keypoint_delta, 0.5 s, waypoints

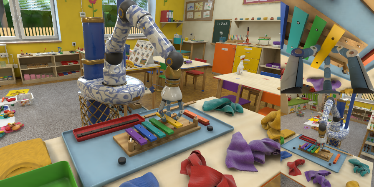R 134 391 774, -1 100 0, 84 1 54, 32, tips 0 -29 147, 17 11 146, -19 11 145. Base. Camera 466, 0 34 94, 100 -1 0

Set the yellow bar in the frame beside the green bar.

R499512501513500508488499491t500506498i500495499m499497499 B500500500
